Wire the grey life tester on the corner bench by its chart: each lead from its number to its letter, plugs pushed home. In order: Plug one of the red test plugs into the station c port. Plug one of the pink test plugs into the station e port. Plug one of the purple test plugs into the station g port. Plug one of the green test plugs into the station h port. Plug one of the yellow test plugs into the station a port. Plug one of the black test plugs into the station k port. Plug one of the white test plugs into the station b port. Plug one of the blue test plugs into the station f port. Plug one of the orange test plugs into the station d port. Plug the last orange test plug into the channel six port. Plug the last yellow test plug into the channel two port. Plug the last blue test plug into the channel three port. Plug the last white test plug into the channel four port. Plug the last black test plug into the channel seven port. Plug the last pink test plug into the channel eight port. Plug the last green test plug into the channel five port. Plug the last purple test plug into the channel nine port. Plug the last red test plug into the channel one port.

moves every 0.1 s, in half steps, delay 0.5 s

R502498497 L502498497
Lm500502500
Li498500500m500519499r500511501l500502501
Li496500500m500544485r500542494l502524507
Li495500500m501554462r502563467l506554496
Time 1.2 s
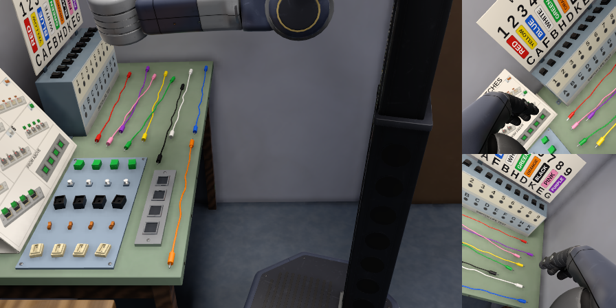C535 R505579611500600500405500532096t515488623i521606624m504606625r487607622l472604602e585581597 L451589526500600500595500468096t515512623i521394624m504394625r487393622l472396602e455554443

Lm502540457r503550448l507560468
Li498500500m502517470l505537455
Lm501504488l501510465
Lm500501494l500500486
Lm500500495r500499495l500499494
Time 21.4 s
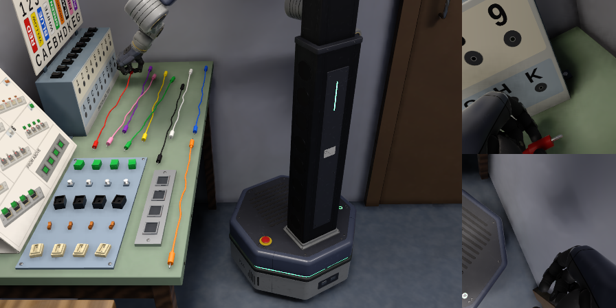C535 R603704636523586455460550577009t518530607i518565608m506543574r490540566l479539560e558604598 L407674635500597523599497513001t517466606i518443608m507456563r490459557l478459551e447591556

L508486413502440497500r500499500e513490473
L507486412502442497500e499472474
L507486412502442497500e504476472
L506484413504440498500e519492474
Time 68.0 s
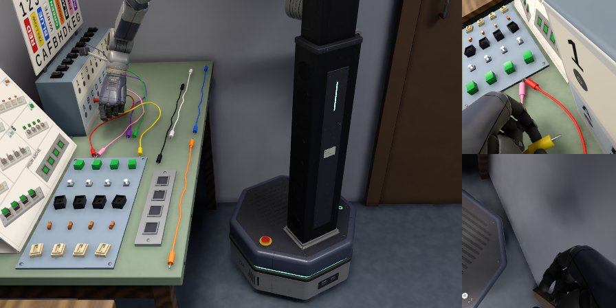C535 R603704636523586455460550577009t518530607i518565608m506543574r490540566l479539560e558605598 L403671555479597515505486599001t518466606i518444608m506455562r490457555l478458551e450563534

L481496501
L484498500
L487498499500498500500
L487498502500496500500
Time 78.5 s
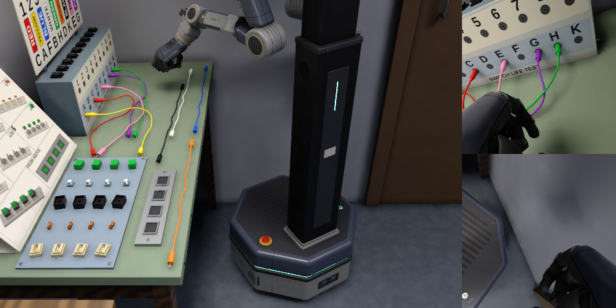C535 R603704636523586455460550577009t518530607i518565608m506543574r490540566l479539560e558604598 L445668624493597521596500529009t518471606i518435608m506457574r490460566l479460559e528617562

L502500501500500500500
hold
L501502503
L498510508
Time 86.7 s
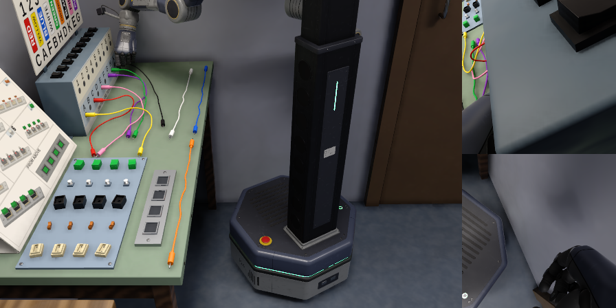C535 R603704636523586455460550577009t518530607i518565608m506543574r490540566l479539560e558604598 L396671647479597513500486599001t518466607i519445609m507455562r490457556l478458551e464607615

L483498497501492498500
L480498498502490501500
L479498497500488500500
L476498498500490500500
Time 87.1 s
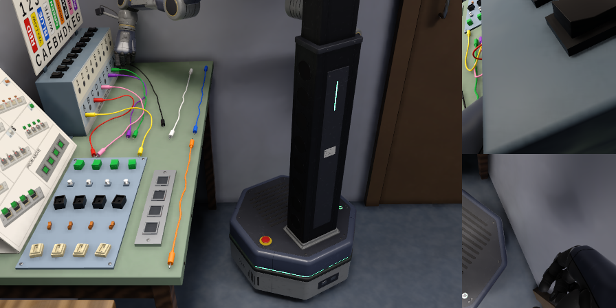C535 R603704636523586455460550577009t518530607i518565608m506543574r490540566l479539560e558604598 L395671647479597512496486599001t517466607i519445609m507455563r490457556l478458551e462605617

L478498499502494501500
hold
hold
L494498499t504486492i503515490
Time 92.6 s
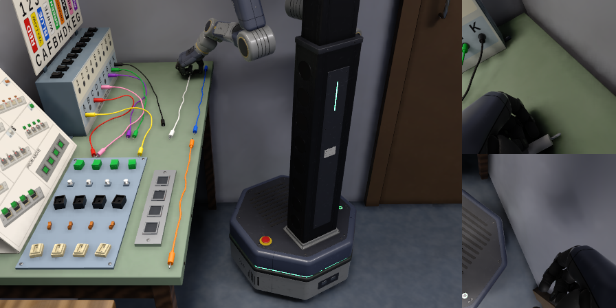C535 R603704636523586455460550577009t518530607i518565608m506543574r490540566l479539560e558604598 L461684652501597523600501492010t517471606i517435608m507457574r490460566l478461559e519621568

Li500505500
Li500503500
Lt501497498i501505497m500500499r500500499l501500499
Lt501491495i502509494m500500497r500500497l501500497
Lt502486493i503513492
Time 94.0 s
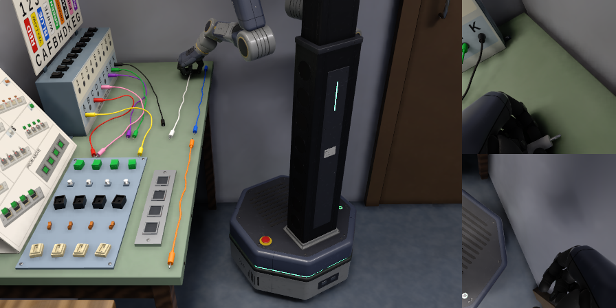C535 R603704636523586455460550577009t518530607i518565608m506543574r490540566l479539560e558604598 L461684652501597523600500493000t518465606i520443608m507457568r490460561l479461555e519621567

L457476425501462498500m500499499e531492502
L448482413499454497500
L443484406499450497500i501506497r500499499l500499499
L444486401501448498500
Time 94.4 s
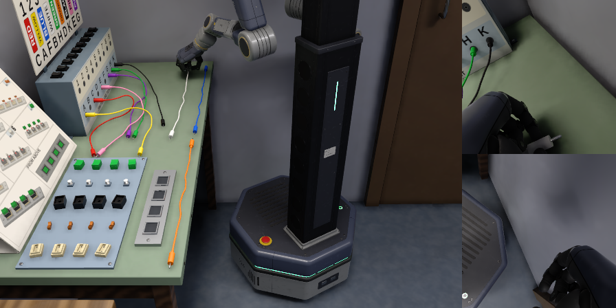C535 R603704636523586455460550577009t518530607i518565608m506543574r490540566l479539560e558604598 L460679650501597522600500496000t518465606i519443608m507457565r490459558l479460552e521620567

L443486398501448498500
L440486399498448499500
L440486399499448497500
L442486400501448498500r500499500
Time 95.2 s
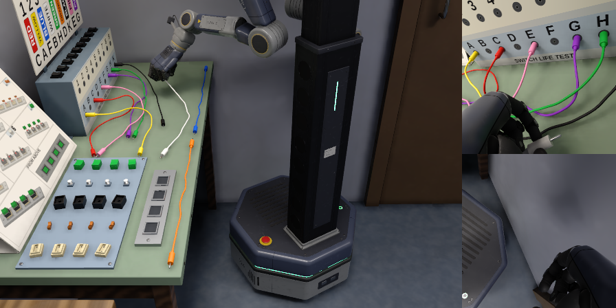C535 R603704636523586455460550577009t518530607i518565608m506543574r490540566l479539560e558604598 L436671611488597519578497563001t518465606i519443608m507456563r490458556l478458551e527620573

L448486410500452500500
L456488424500460500500t501493497i501508496
L460498441500468500500t501494497i501507496m500499499
L461512459500476500500i501506497
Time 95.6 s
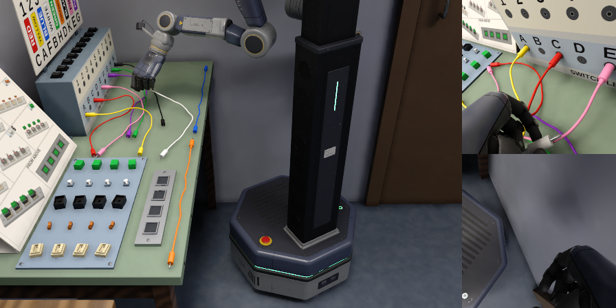C535 R603704636523586455460550577009t518530607i518565608m506543574r490540566l479539560e558604598 L422668589483597515547494588001t518465606i520443608m507456563r490457556l478458551e517624581

L465522477500484500500
L471526490500490500500
L482520499
L495508501
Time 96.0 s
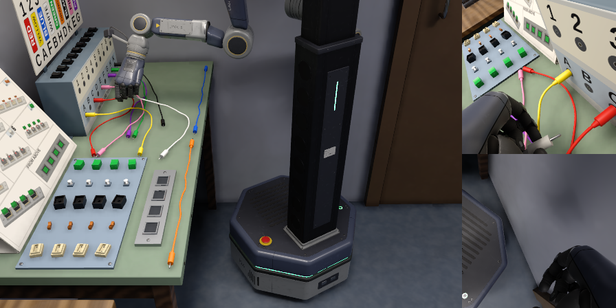C535 R603704636523586455460550577009t518530607i518565608m506543574r490540566l479539560e558604598 L411666570479597510516493599001t518465606i519443608m507455563r490457556l478458551e502625586

hold
hold
hold
hold
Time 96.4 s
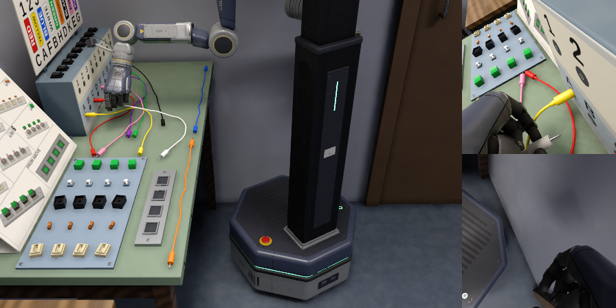C535 R603704636523586455460550577009t518530607i518565608m506543574r490540566l479539560e558604598 L403671566479597508505493600002t518465606i519443608m507455562r490457556l478458551e494625588

hold
hold
L494496499
L484496500500498500500
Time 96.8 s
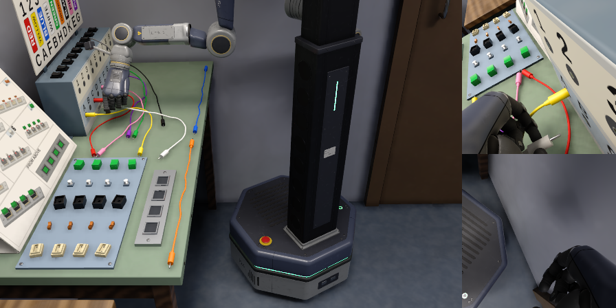C535 R603704636523586455460550577009t518530607i518565608m506543574r490540566l479539560e558604598 L403671566479597508505493600002t518465606i519443608m507455562r490457556l478458551e494625588

L479496500
L479498500
L481498501
L484498500
L487498499
L486498501502496501500
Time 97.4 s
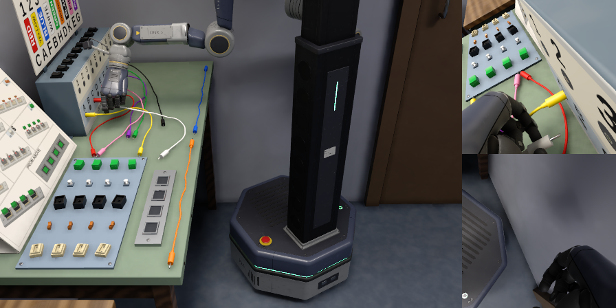C535 R603704636523586455460550577009t518530607i518565608m506543574r490540566l479539560e558604598 L400671566479597507504493600002t518465606i519443608m507455562r490457556l478458551e491624589

L487498502500494500500
L487498502500494500500
L493498501500496500500
Li502507496
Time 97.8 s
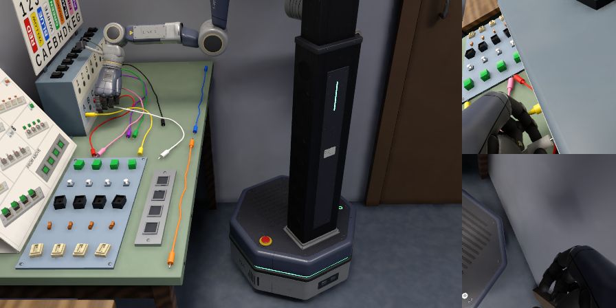C535 R603704636523586455460550577009t518530607i518565608m506543574r490540566l479539560e558604598 L396671566479598507504493600002t518465606i519443608m507455562r490457556l478458551e486623589

Lt501492496i502509495
Lt501491496i501510494
Lt502487493i502513491m500500501l500500501
L497498501500498500500t503482490i504517488
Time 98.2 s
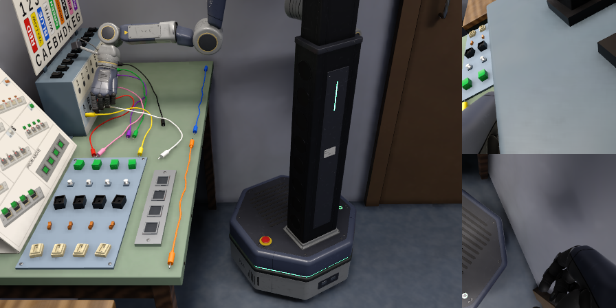C535 R603704636523586455460550577009t518530607i518565608m506543574r490540566l479539560e558604598 L393671567479598507500493600002t518465606i519443608m507455562r490457556l478458551e483623590

L496498500500494500500t503484491i504515490
L493496501500494500500t503482490i504517489l501500500
L491496500500494500500t504479488i505519487
L490498501500494500500t504477485i505521484
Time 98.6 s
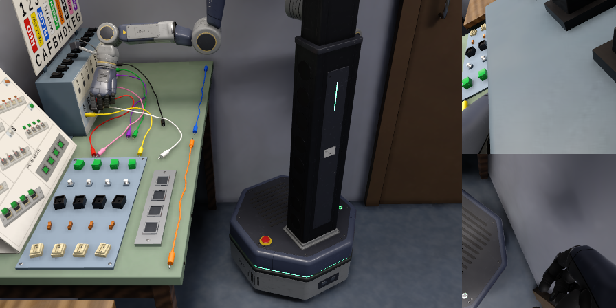C535 R603704636523586455460550577009t518530607i518565608m506543574r490540566l479539560e558604598 L393671566479598507499493600001t517465605i518443608m507455562r490457556l478458551e483622590

L488498500500494500500t505476484i505522483
L484498500500492500500
L481496501500490500500
L481496501500490500500
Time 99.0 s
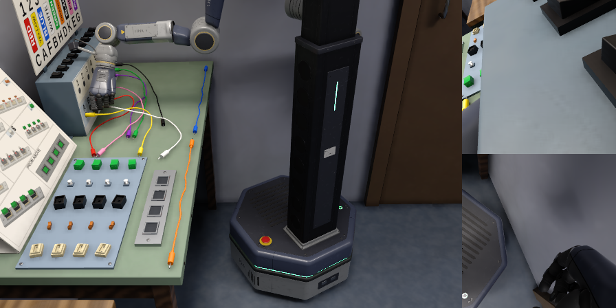C535 R603704636523586455460550577009t518530607i518565608m506543574r490540566l479539560e558604598 L392671566479598506496493600000t517465605i519444607m507455563r490457556l478458551e480622590

L479494500499490502500
hold
L481494501
hold
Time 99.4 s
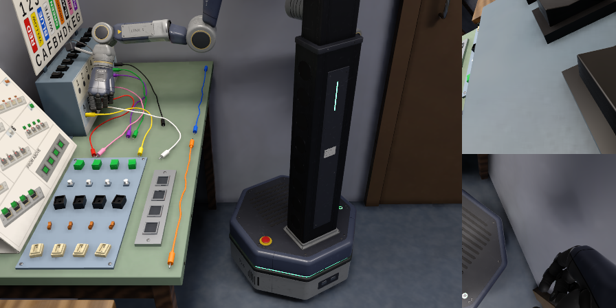C535 R603704636523586455460550577009t518530607i518565608m506543574r490540566l479539560e558604598 L391671566480598505491493599000t516464605i519444607m507455563r490457556l478458551e478621591

hold
L493496501t504488493i503513492
L503498499500500500500t501500500i500501500
L505500499t500502500i500499500
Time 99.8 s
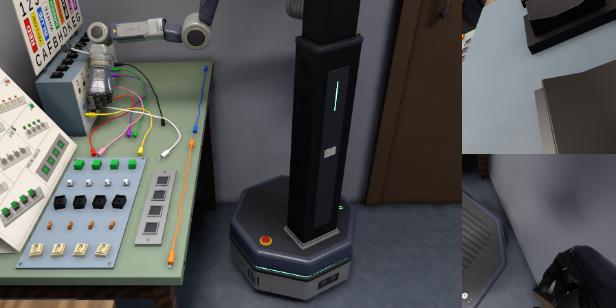C535 R604704636523587455460550577009t518530607i518565608m506543574r490540566l479539560e558604598 L390671567480598503484494599000t514463605i519443607m507455563r490457556l478458551e474620592

L507498499t500503500i500498500
L514486499t500504501i500497499
L523472499500502500500t501506502i500494500m500501503r500501502l500501501
L538462498500508500500t502504501i499495500m500501506r500500504l501502505
L549462498500516500500m500500506r500501504l500501503
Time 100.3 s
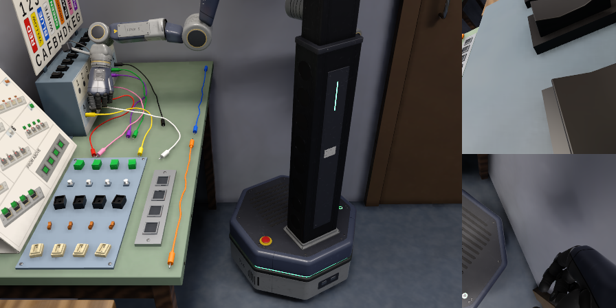C535 R603704636523586455460550577009t518530607i517565608m506543574r490540566l479539560e558604598 L390671567479598503484494599000t514464605i518443608m507455563r490457556l478458551e475620592

L563468511499528502500t502500499m499500506l501502503
L573476530499538502500t502500500m499501505r500503504l501502503
L577490555497544501500m500501504r500502504
L577502579497550501500m500500502r500501504l500500502
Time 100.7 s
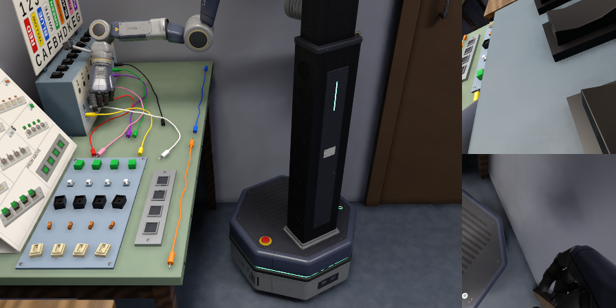C535 R603704636523586455460550577009t518530607i518565608m506543574r490540566l479539560e558605598 L393667566480598503485494599009t514470607i518437608m507455565r490458557l478459552e480622591

L579510591499554502500m500500501l500500501
L579510596499556502500r500500502l500500501
L581510597499558502500l500500501e587478457
L582510598499558502500
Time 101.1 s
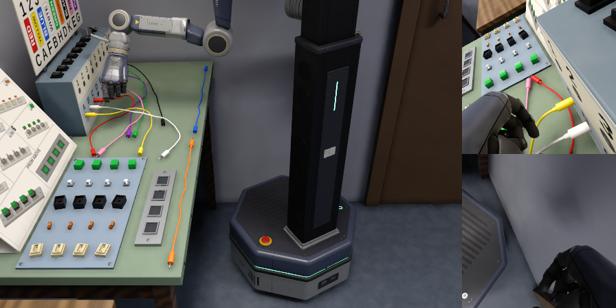C535 R603704636523586455460550577009t518530607i518565608m506543574r490540566l479539560e558604598 L407661571480598507508495600010t517471606i517435608m506456572r490460563l479461557e500625587

L582510598499558502500l500499501
L580512598502558501500
L578512597502558501500
L579510596501556503500
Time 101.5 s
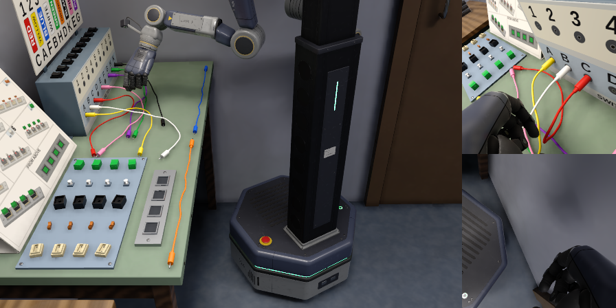C535 R603704636523586455460550577009t518530607i518565608m506543574r490540566l479539560e558604598 L424663591483598513548497588010t517471607i517435608m506457574r490460566l479462558e521622578

L579510596501556503500
L577510595502556501500
L569512585500550500500
L560512576502542501500
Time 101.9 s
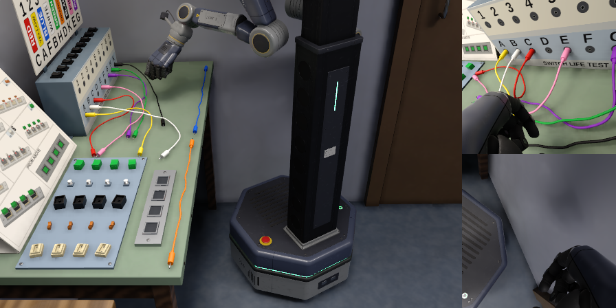C535 R603704636523586455460550577009t518530607i517565608m506543574r490540566l479539560e558604598 L442666613489598519581498559010t517471607i517435608m506457574r490460566l479461559e531617567

L555514568502534501500
L552516562502530501500
L541516549500522500500
L529514535500512500500
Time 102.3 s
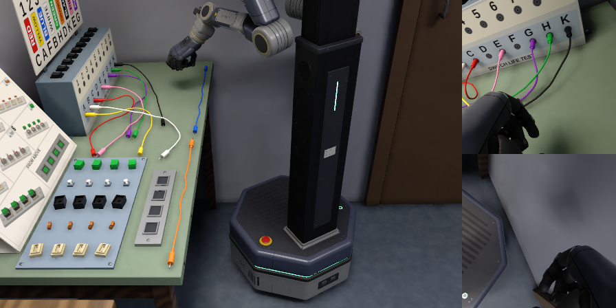C535 R603704636523586455460550577009t518530607i518565608m506543574r490540566l479539560e558604598 L458667631495598521597499526010t517471607i517435608m506457574r490460566l479461560e530615561

L515508518502506501500
hold
hold
hold
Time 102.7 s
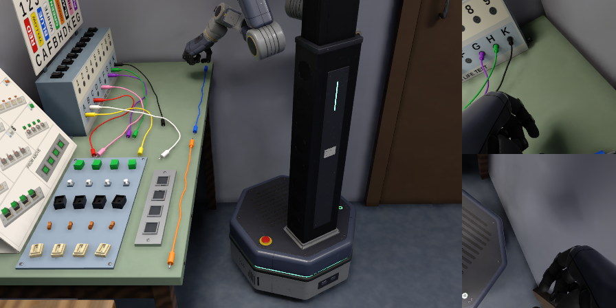C535 R603704636523586455460550577009t518530607i518565608m506543574r490540566l479539560e558604598 L472671648500597522600500496010t517471607i517435608m506457574r490460566l479461560e524618561

hold
hold
L498500499
hold
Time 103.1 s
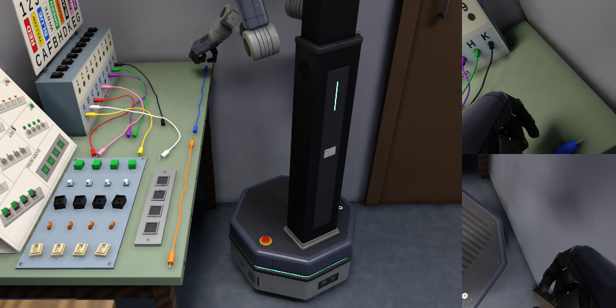C535 R603704636523586455460550577009t518530607i518565608m506543574r490540566l479539560e558604598 L475673651501597523600501492010t517471607i517435608m506457574r490460566l479461560e523618562

hold
hold
L501510507500498500500
L503520515500496500500
L503528523500496500500
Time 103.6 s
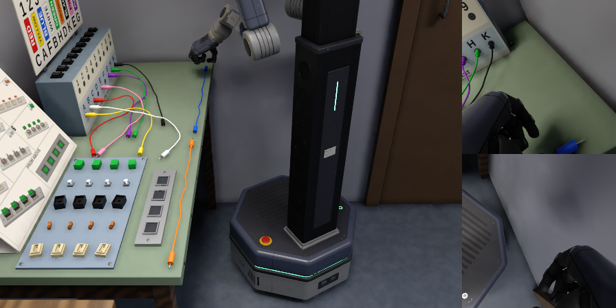C535 R603704636523586455460550577009t518530607i518565608m506543574r490540566l479539560e558604598 L474673651501597523600501492010t517471607i517435608m506457574r490460566l479461560e523618562

L503530523500496500500
L502530517
L503526511500498500500
L502524504
L502520501
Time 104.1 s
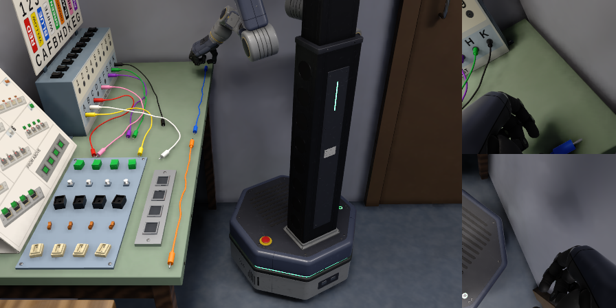C535 R603704636523586455460550577009t518530607i518565608m506543574r490540566l479539560e558604598 L474676654501597523600501494010t517471607i517435608m506457574r490460566l479461560e520620564

L502512501
hold
hold
Lt501496501i501504500
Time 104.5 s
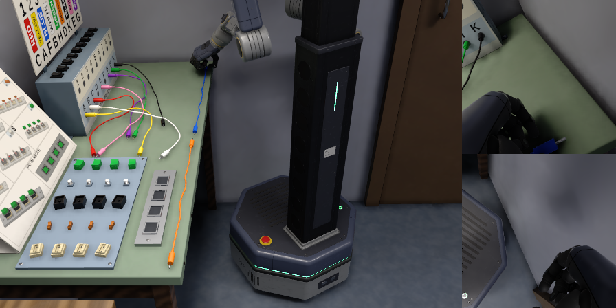C535 R603704636523586455460550577009t518530607i518565608m506543574r490540566l479539560e558604598 L475682657500597523600501496010t517471607i517435608m506457574r490460566l479461560e517621568

Li501505500
hold
Lt500497500i500505500
L498504499t500497500i500505500
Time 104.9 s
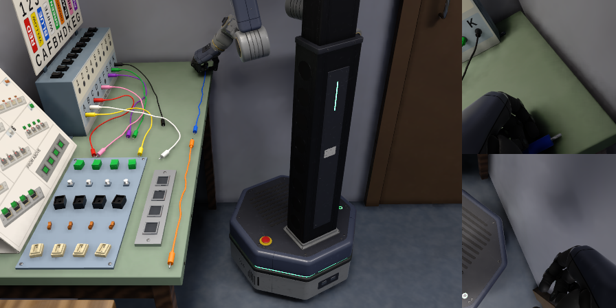C535 R603704636523587455460550577009t518530607i517565608m506543574r490540566l479539560e558604598 L475684657500597523600501496010t517471606i517435608m506457574r490460566l479461560e516622568

Lt500497500i500505500
Lt500501500i500501500
Lt501495497i501505496m500500499r500500498l500500499
Lt501489494i502510493m500500497r500500497l500500497
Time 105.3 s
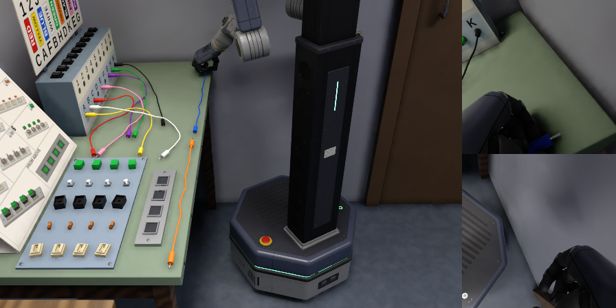C535 R603704636523587455460550577009t518530607i518565608m506543574r490540566l479539560e558604598 L475684657500597523600501496005t517468606i518440608m506457574r490460566l479461560e517622568

Lt502485493i503513492m500500497r500500497l501500497
Lm500500497r500500497
Li503514493m500500497r500500497l501499498
L501498498m500500497r500500497l500500498
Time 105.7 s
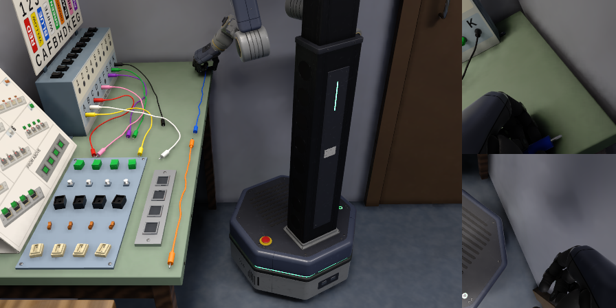C535 R603704636523586455460550577009t518530607i518565608m506543574r490540566l479539560e558604598 L475684657500597523600501496003t518468606i518443608m506457574r490460566l479461559e516622568

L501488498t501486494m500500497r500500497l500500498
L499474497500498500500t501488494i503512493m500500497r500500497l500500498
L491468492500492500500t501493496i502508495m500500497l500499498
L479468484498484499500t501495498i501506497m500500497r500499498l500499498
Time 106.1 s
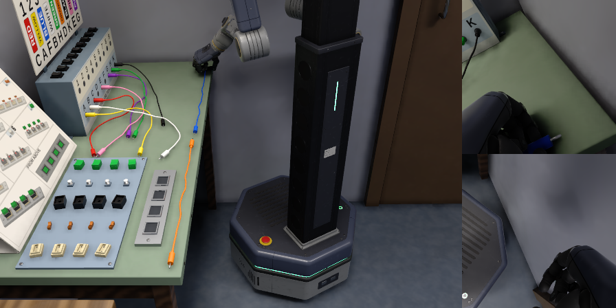C535 R603704636523586455460550577009t518530607i518565608m506543574r490540566l479539560e558604598 L475684657500597523600501496000t518465605i519444607m506457569r490460562l479460556e516622568

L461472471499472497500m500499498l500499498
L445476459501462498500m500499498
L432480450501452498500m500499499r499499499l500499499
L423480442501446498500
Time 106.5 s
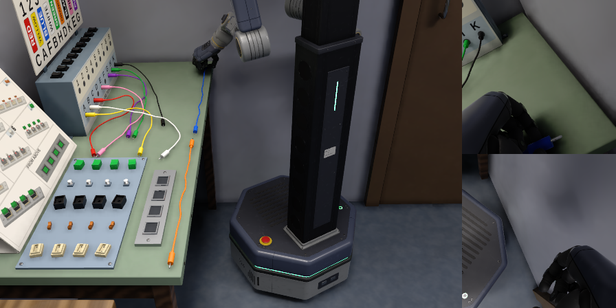C535 R603704636523586455460550577009t518530607i518565608m506543574r490540566l479539560e558604598 L474680657500597523600501498000t518465606i519444608m506456566r490460559l479460553e517621567

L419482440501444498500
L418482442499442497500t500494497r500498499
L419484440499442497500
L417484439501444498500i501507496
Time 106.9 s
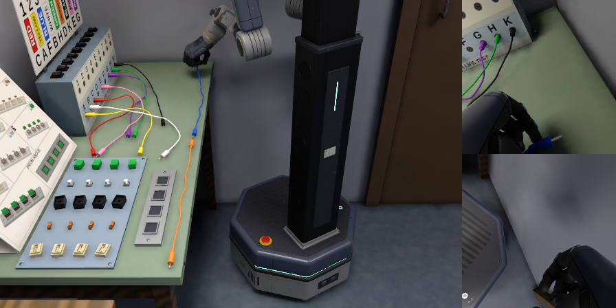C535 R603704636523586455460550577009t518530607i518565608m506543574r490540566l479539560e558604598 L463675649495597522597499526001t518466606i518444608m506455563r490459557l478459551e518622570

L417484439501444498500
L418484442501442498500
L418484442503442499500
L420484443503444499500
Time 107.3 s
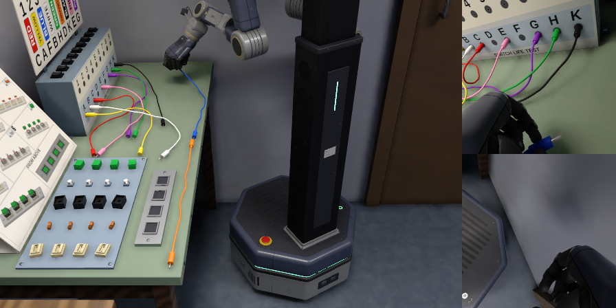C535 R603704636523586455460550577009t518530607i518565608m506543574r490540566l479539560e558604598 L444671636488597519577497564001t517466606i518444608m506455563r490457556l478458551e513624576

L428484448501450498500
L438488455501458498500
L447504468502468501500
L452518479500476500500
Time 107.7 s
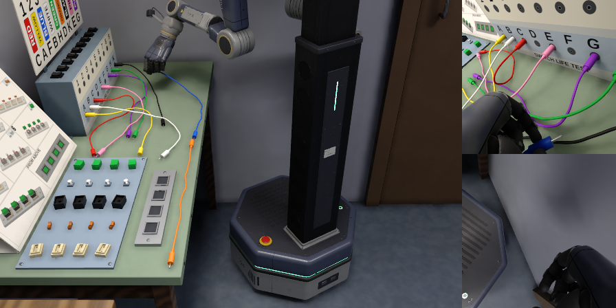C535 R603704636523586455460550577009t518530607i518565608m506543574r490540566l479539560e558604598 L426668623482597514543495590001t517466606i518444608m506455563r490457556l478458551e501625584

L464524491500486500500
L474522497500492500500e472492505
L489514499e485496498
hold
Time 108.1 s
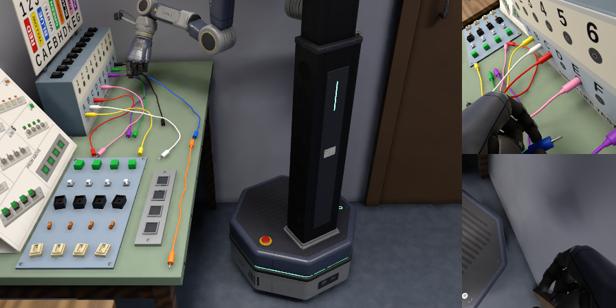C535 R603704636523586455460550577009t518530607i518565608m506543574r490540566l479539560e558604598 L411666613479597509512493599001t517466606i518444608m506455563r490457556l478458551e488624590

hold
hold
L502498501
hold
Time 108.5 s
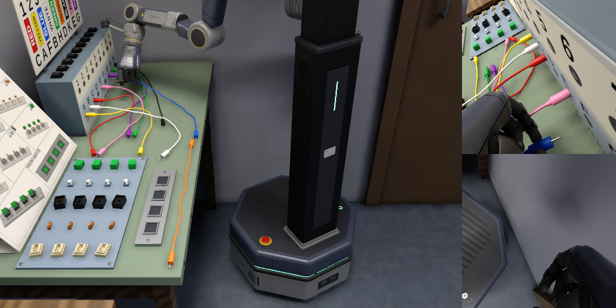C535 R603704636523586455460550577009t518530607i517565608m506543574r490540566l479539560e558604598 L405671612479598507504493600001t517466606i518444608m506455563r490457556l478458551e482622592

L497498498502498501500
L489496499502494501500
L482496499500492500500
L479496500
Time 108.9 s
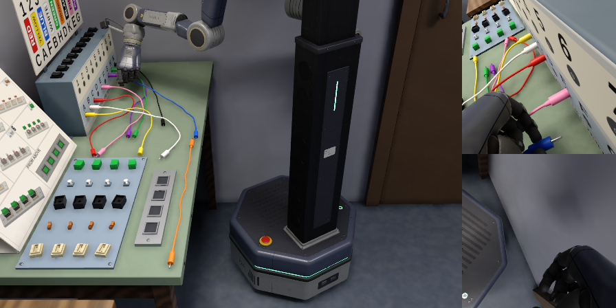C535 R603704636523586455460550577009t518530607i518565608m506543574r490540566l479539560e558604598 L405671612479597508504493600001t517466606i518444608m506455563r490457556l478458551e482622592

L480498498
L482498499
L484496500
L488498500500498500500
